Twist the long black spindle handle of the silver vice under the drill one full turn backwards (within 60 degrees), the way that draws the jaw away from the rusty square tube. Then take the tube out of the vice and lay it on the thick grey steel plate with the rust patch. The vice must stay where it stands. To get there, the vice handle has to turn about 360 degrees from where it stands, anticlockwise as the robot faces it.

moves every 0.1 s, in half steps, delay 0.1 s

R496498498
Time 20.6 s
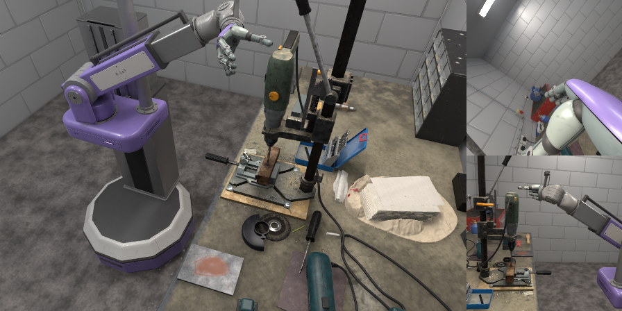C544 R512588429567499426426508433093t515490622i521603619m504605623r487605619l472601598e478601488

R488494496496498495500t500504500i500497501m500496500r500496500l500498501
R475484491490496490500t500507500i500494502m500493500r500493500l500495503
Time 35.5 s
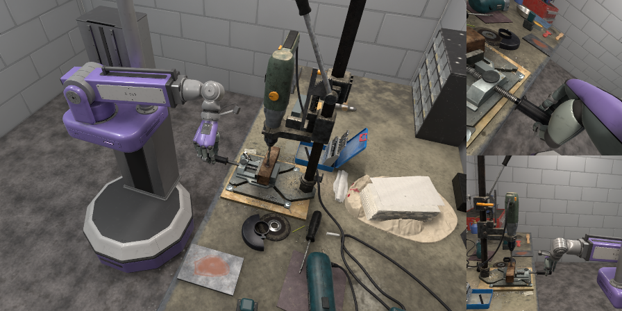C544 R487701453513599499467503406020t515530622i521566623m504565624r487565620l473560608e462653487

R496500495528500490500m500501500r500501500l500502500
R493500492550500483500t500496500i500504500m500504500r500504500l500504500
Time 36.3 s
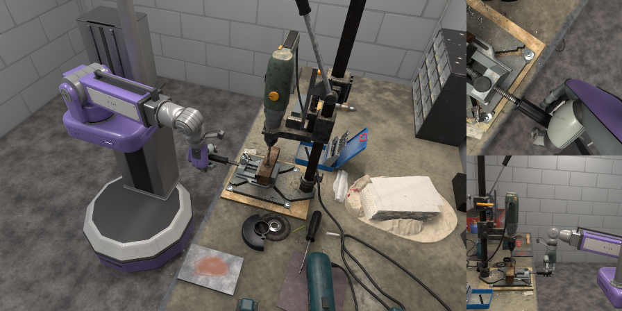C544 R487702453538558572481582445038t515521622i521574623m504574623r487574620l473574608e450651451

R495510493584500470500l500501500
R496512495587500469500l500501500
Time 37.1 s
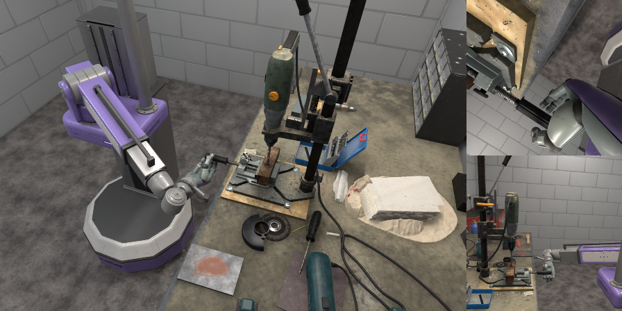C544 R487702452540453579516588545037t515522622i521574623m504574623r487574620l473576607e443693421

hold
hold
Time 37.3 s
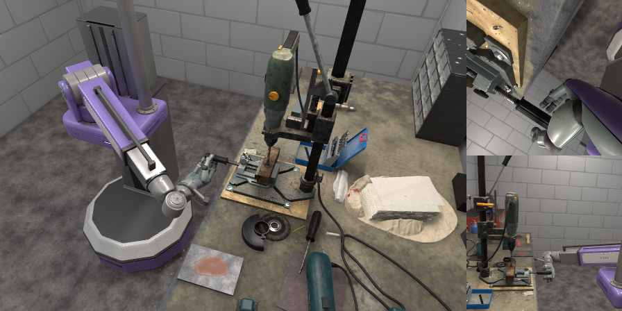C544 R487702452540449576517586549037t515522622i521574623m504574623r487574620l473576607e443696420

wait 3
R499498502
hold
R499498502
hold
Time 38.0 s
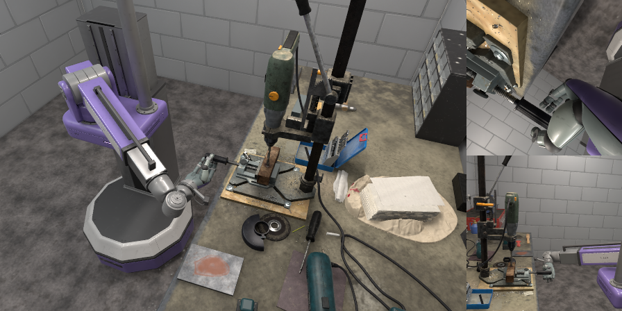C544 R487702452540449576517586549037t515522622i521574623m504574623r487574620l473576607e443696420

hold
Rt500501500i500496500m500499500r500497500l500498500
Rt500505500i500493500m500496500r500494500l500494500
Rt500508500i500490499m500492500r500491500l500491500
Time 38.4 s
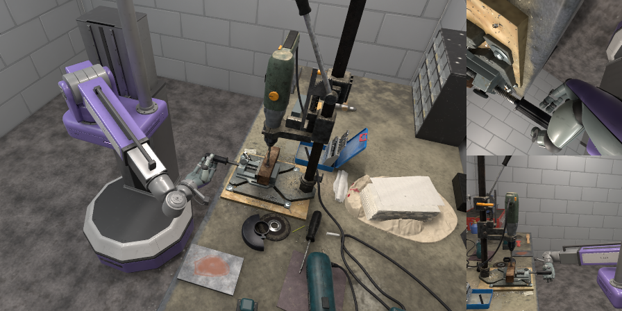C544 R487702452540449576517586549037t515522622i521573623m504574623r487573620l473575608e443696420

Rt500510500m500490500
Rt500509500i500495499m500490500r500494500l500494500
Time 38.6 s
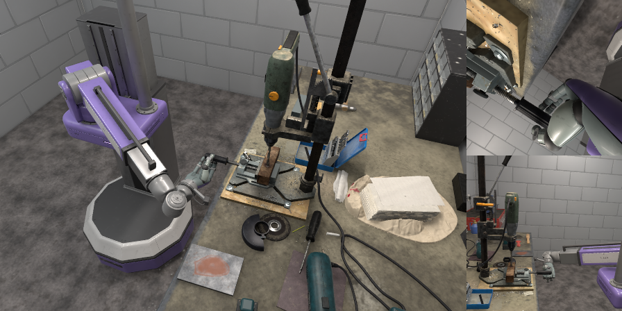C544 R487702452540449576517586549027t515526622i521567623m504570623r487568620l473570608e443696420

Rt500498500i500502500m500496500r500495500l500495500
Rt500505498i499500500m500500499
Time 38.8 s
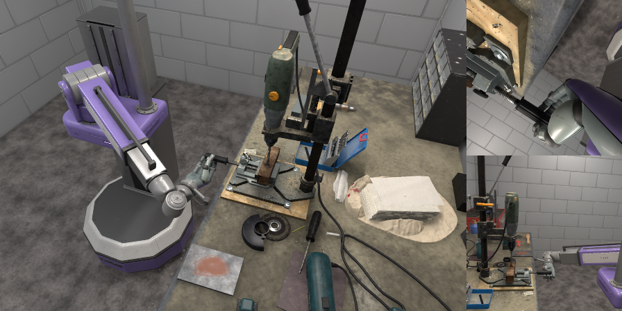C544 R487702452540449576517586549020t515530622i522564623m504564623r487564620l473566608e443696420

Rt502518493i499492498m500497498r500496499
Rt504529487i499486496m500493497r501495498
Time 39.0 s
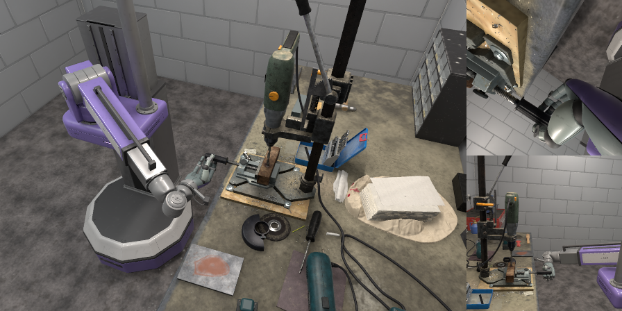C544 R487702452540449576517586549021t515529622i521565623m504564623r487563620l473563608e443696420

Rt504531486i500485496m500491497r501494498
R498498499497500501500r501493498
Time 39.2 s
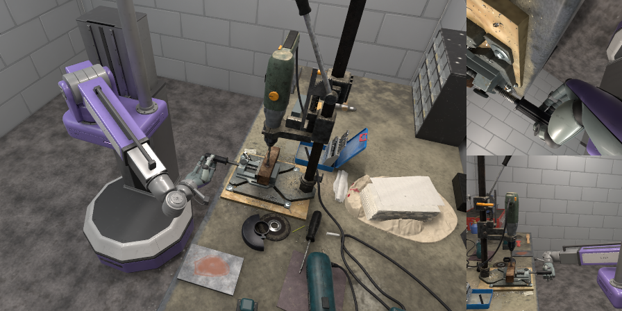C544 R487702452540449576517586549017t515531621i521563622m504564622r487563620l473563608e443696421

R498498499486500504500
R496494498470498509500
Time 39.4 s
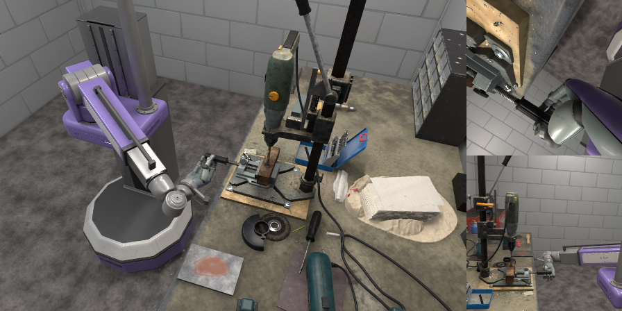C544 R487702452540450577517586548017t515532621i522563622m504563622r488563620l473563608e443696421

R497490496449498518500
R498488499432500525500
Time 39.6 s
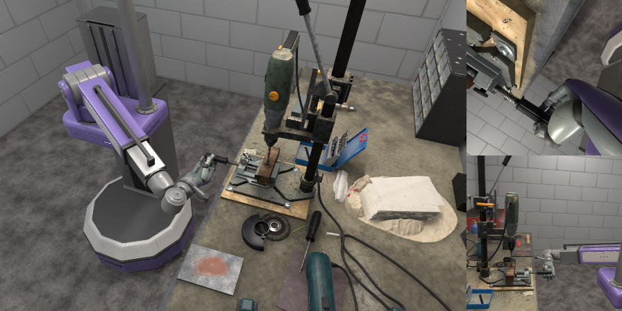C544 R487702452541459581514591539017t516532621i522563622m504563623r488563620l473563608e443691421

R498486499421500528500
R499486502417500528500
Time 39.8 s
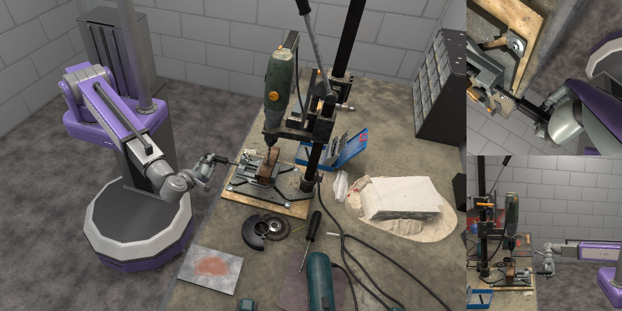C544 R487702452543483589505599516017t515532621i522563622m504563623r488563620l473563608e443679424

R500486504414500529500
R501486507416500530500
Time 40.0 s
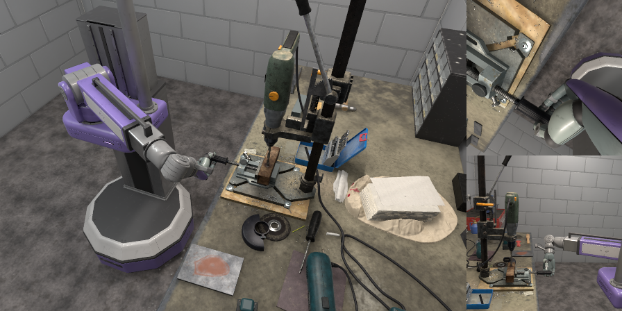C544 R487702452543515589495599486017t515532621i522563622m504563623r488563620l473563608e445666431

R502488510416500530500
R501490512417500528500
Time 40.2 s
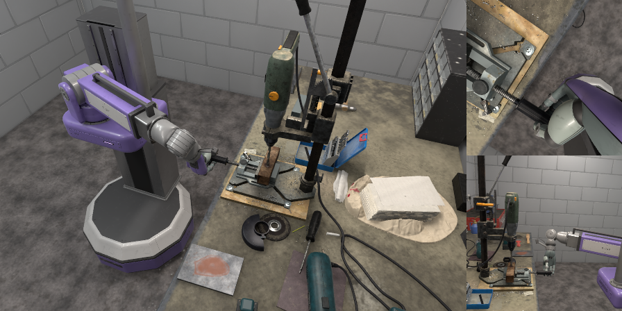C544 R487701452540546579485589456017t515532621i522563622m504563623r488563620l473563608e448656442

R502490513415500527500
R502492513417500528500
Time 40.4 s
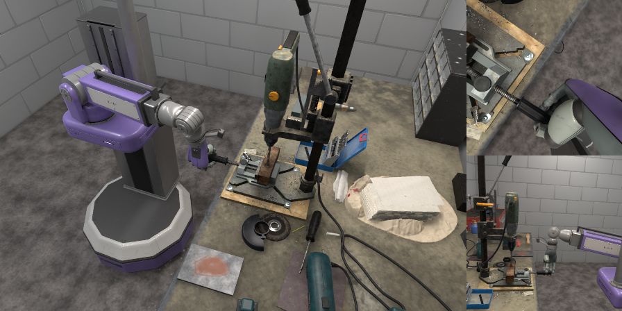C544 R486701452533572561477569432017t515532621i522563622m504563623r488563620l473563608e451650455

R502494513425502526500
R502496513433502523500
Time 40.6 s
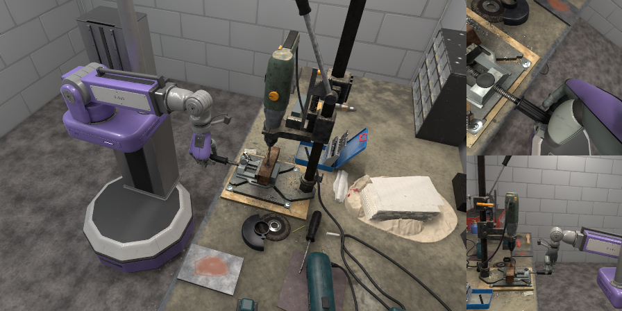C544 R486701452525590536471543414017t515532621i522563623m504563623r488563620l473563608e456648469

R502496510450500517500
R501498507469500511500
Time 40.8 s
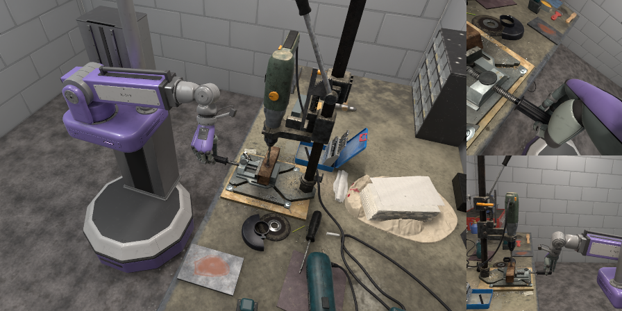C544 R487701453517598512468517407017t515532621i522563623m504563623r488563620l473563608e459651481

R500500504484500505500
R499498502
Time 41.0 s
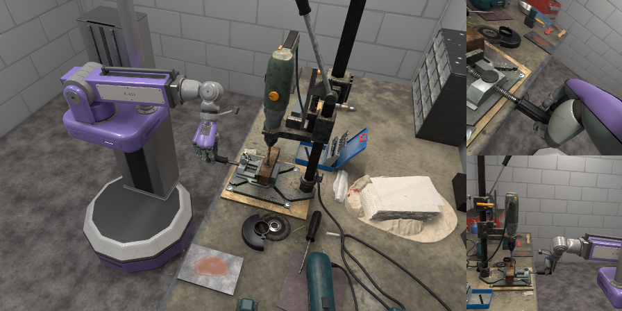C544 R487701453513599500468504405017t515532621i522563623m504563623r488563620l473563608e461653486

hold
hold
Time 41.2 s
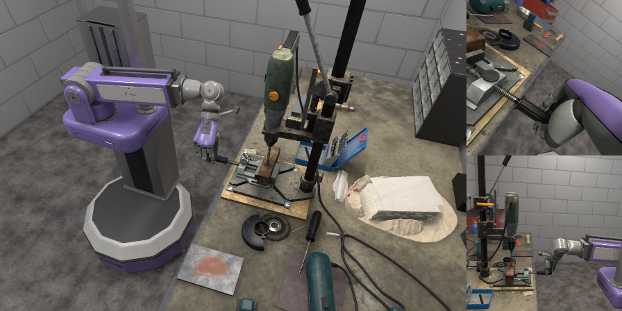C544 R487701453512599497468502405017t516532621i522563623m504563623r488563620l473563608e461654487

Rt501515495i499492498m500495498r500496499
R498498499499502502500t500499500i501500500m500499500r500499500
Ri500501500m500501500r500501500l500501500
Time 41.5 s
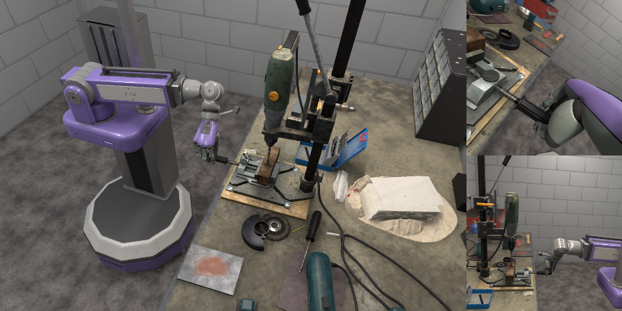C544 R487701453512599498468502405017t515532621i522564623m504563623r487563620l473563608e461653487

R497496501500500500500
R496478498509500496500t500500499i500501500m500501500r500501500l500502500
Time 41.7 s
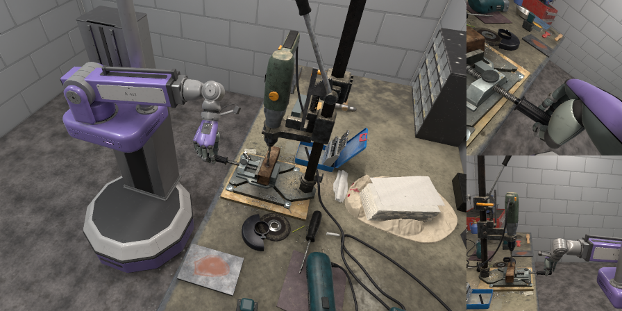C544 R487701453512599497467501405020t515530622i522565623m504564623r487564621l473563608e462654487

R496456491520498492500i500501500m500501500r500501500l500502500
R497438485525488495500t500496500i500505500m500505500r500505499l500506500
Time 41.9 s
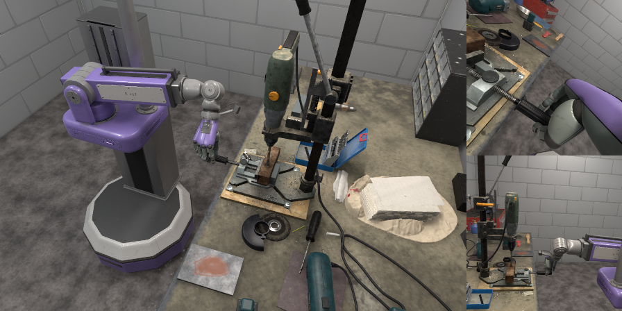C544 R487699453513599499468504405022t515529622i522566623m504566623r487565621l473564608e461652486

R501434485522472501500t500492500i500509500m500508499r501507499l500510500
R518450496507454508500t500489501i499512500m500510500r501508499l500512500
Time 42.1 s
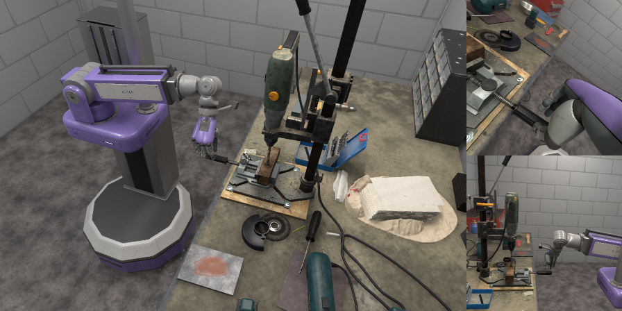C544 R487693452515599509471513405024t515529621i522567623m504567623r487566620l473566608e460645482

R535472507490442515500t500489501i499512500m500510500r500510500l500511499
R546486516482434517500t500489500i499512500m500511500r500512500l500511498
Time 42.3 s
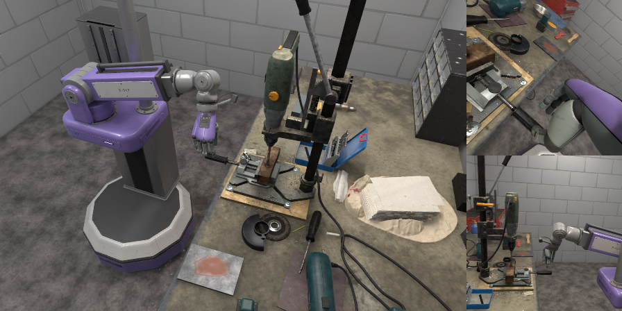C544 R488687451510598515486516402037t515522621i522575623m504573623r488572620l473574608e460640479

R545494517479434518500t500489500i500511500m500511500r500513500l500509498
R547496518479434518500t500489500i500510499m500511500r500512500l500508498
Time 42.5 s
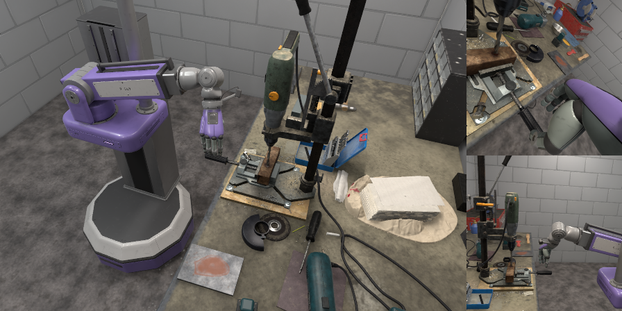C544 R493686453500600510509510401051t515515622i521582623m504580623r488579620l473581607e463639482

R547496518480434516500t500489500i500510498m500511500r500511500l500508497
R549496519480434516500t500491500i500508498m500509500r500509500l500508497
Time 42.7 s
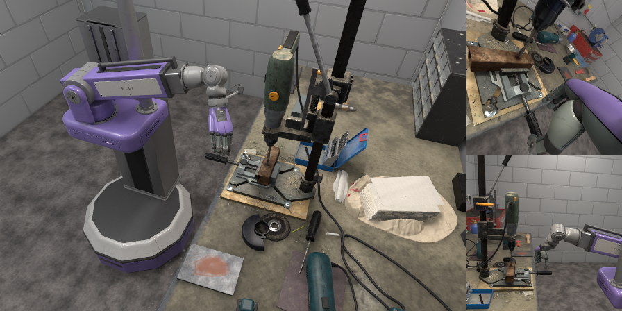C544 R498686454492600501532504405065t515508622i521590623m504587623r488587620l473586605e465640485

R551496518477434517500t500494500l499507497
R560498516477434517500i500501500
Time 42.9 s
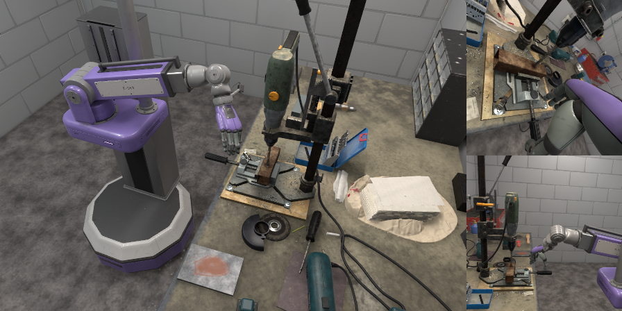C544 R503685456486599491554500416078t515502622i521595621m504594623r488594620l473592603e467640487

R569498512480434516500i500499500
R588496504481436515500
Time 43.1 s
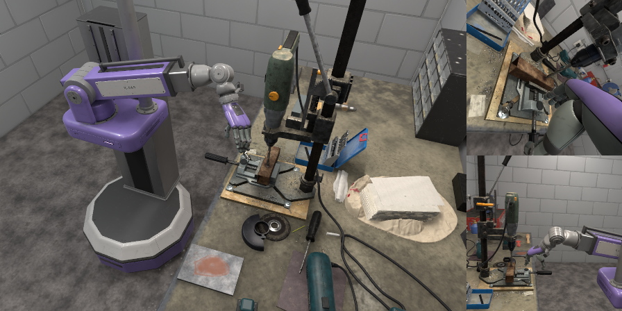C544 R509685457483596479572498431082t515499622i521597621m504596623r488596620l472595602e470641489

R603496498482444513500
R603496489488462510500
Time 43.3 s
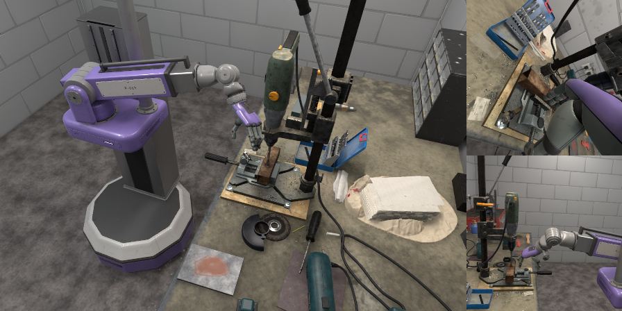C544 R518684457483593468587498450082t515499622i521596621m504596623r488596620l472596602e476641489

R588496484494480503500
R566496483
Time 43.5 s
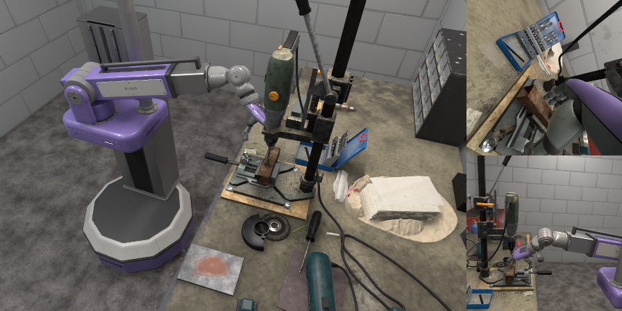C544 R529684456484591461593500464082t515499622i521596621m504596623r488596620l472596601e485641487

R542496489501498498500
R519498494
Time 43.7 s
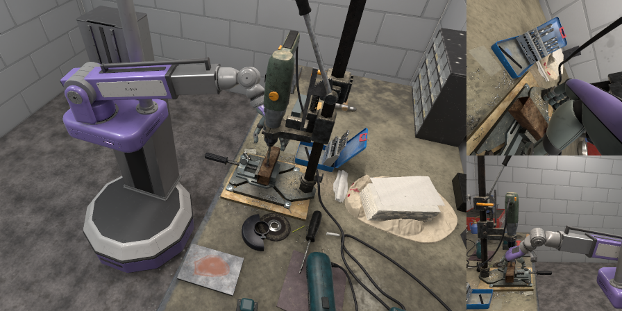C544 R537684455485590459595501467082t515499622i521596621m504596623r488596620l472596601e492641485

R504498497
hold
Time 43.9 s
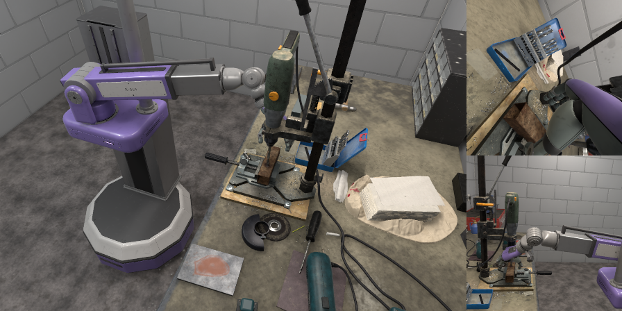C544 R540684454485590459595501468082t515499622i521596621m504596623r488596620l472596601e495641485

hold
hold
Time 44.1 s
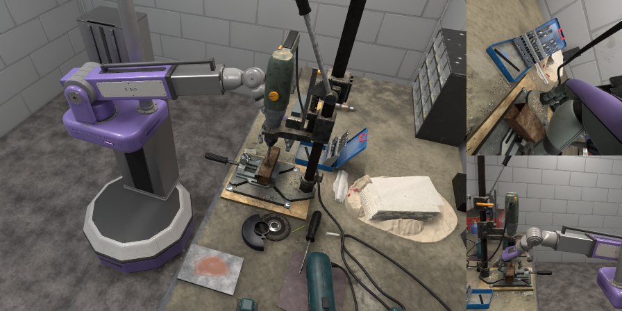C544 R540684454486590460595500467082t515499622i521596621m504596623r488596620l472596601e495641485

hold
R497498496
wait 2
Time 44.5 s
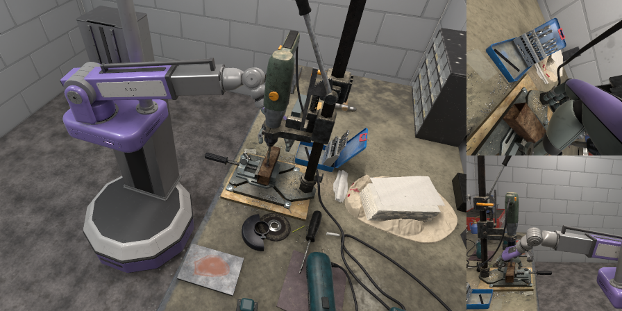C544 R540684454486590460595500467082t515499622i521596621m504596623r488596620l472596601e495641484

hold
R494502490496500500500t500503500i500486502m500497500r500498500l500497501
R491506479492500502500t500507500i500483502m500493500r500495500l501495502
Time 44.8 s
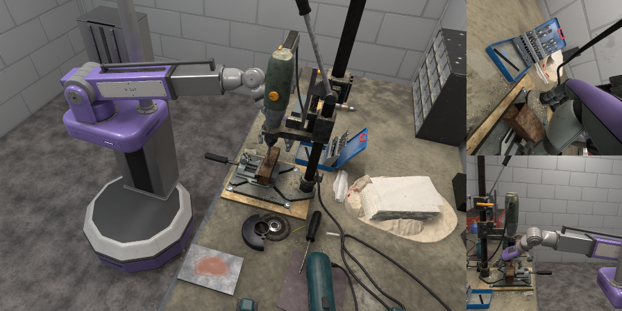C544 R540684454486590460595500467082t515499622i521596621m504596623r488596620l472596601e495641484

R488514467488500505500t500510500i500483501m500490500r500491500l501492503
R488520459486500504500t500511500i500487500m500490500r500490500
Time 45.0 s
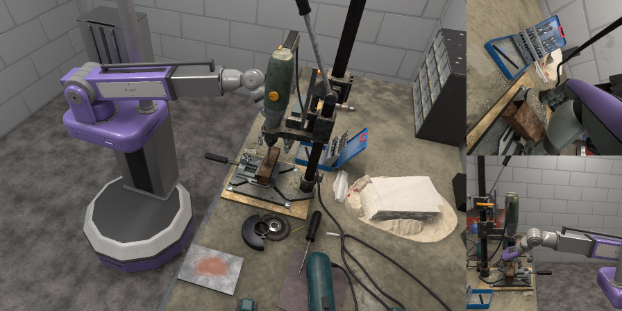C544 R539684451485589457595500467072t515502622i521584623m504593623r488594620l472593603e494642484

R488524459486500504500t500509500i500489500m500490500r500490500l500494502
R487524466489500503500t500507500i500490500m500489500r500490500l500493502
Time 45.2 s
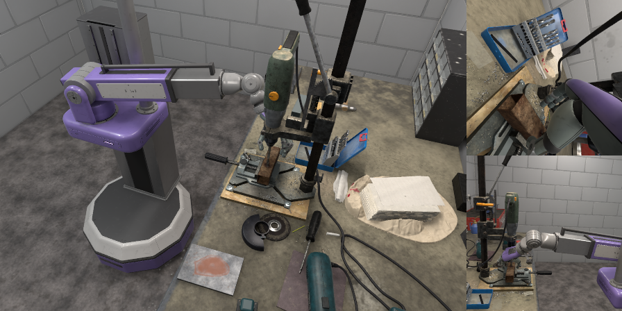C544 R538687447484587453595500467057t515509622i521576623m504586623r488587620l473588604e494645482

R490522476t500506500i500495500m500489500r500490500l500492502
R492520482t500506500i500496500m500489500r500489500l500491502
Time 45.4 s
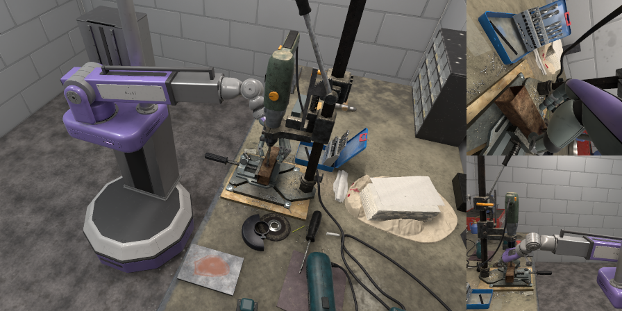C544 R537689443482584449595500467045t515514622i521569623m504580623r488581620l472584606e494648480

R493516487t500504500i500499500m500489500r500489499l500491501
R496510491t500495500m500494500r500493499l500490501
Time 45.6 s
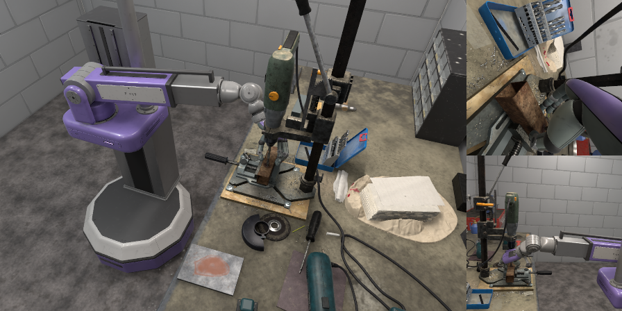C544 R536692441482584449595500467039t515516622i521568623m504572623r488574620l472579607e493650479

R496506495t500497500i500497500m500499500r500494500
R496502498t501512498i500490499m501498499r500493500l500492500
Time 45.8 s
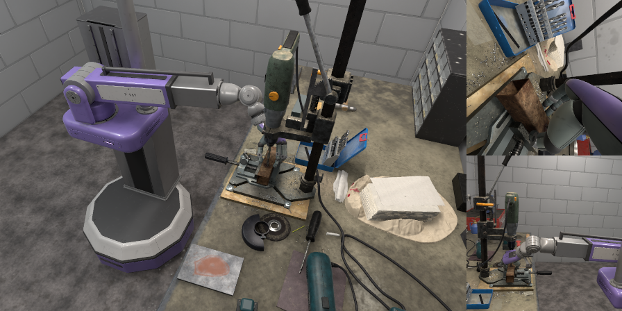C544 R536693440482584449595500467038t515515623i521569623m504568624r488568619l472572608e493651478

Rt502524495i500485497m501494498l500493500
Rt502531491i499481495m500491497
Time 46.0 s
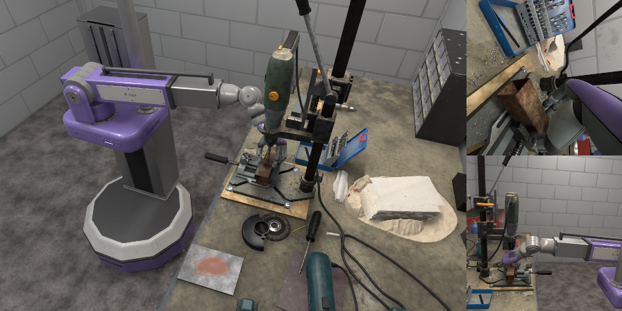C544 R536693440482584449595500467037t515515622i521567623m504568623r488564619l472568608e493651478

Rt502529491m500492497
Rt502531490i499479494m500489496r500497500l500497500
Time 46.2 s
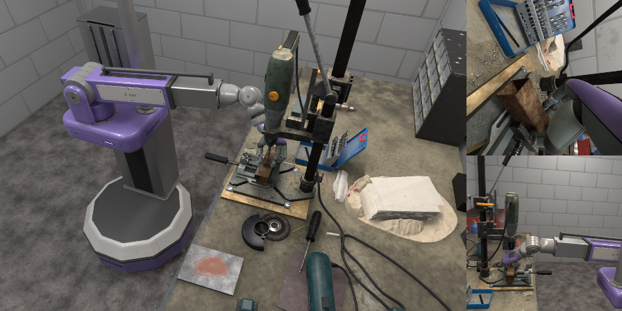C544 R536693440482584449595500467035t515517622i521566623m504567623r488561619l472564608e493651478

Ri500478494l500497500
Rl500497500
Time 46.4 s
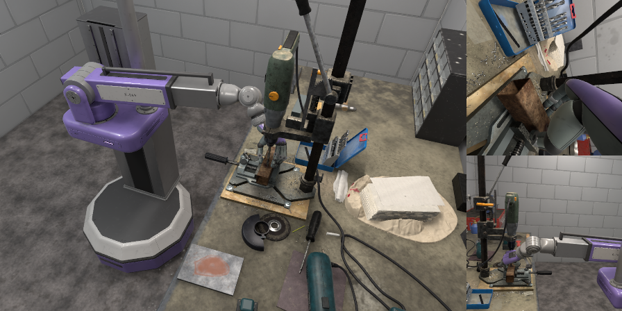C544 R536693440482584449595500467034t515517622i520567623m504567623r488560619l472562608e493651478

hold
hold
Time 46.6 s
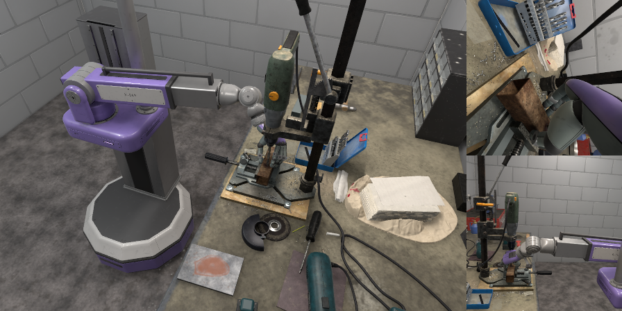C544 R536693440482584448595500467034t515517622i521566623m504567623r488559619l472560608e493651478

R497498501
R498494504
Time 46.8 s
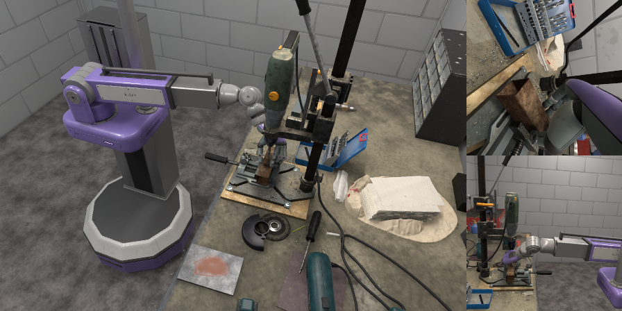C544 R536693440483584448594500467034t515517622i521566623m504567623r488558619l472559608e493651478

R502494513
R507494524
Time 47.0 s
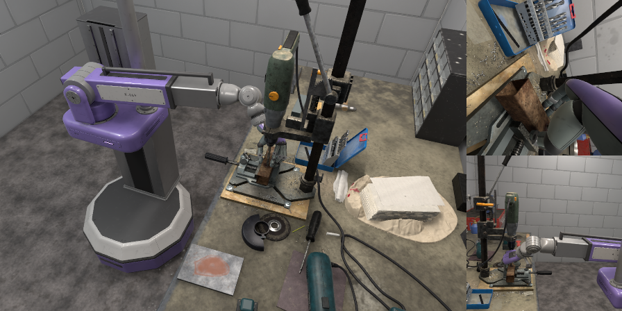C544 R536693441482584449594500467034t515517622i522566623m504567623r488558619l472559608e493651478

R511494538
R514494546501500498500
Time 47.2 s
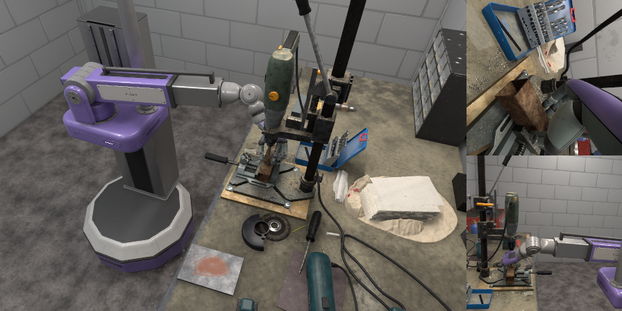C544 R537693444482584449595500467034t515517622i522566623m504567623r488558619l472559608e493651480

R513492543506500497500
R508488532511500497500
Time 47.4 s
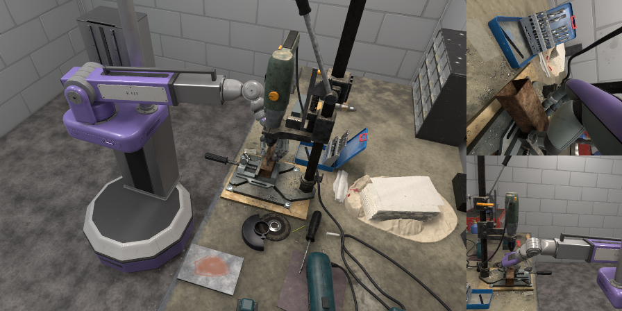C544 R539693449483584449595500467034t515517622i522566623m504567623r488558619l472559608e495651484

R506486523511500497500
R504482518511500497500t504531490
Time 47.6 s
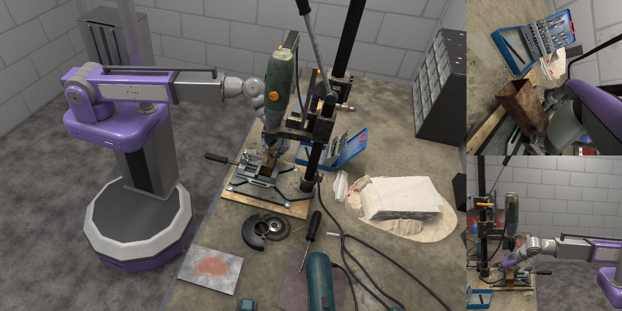C544 R540692452484587453594500467034t515517622i522566623m504567623r488558619l472559608e496649486

R504474514511500497500
R502464510511500497500
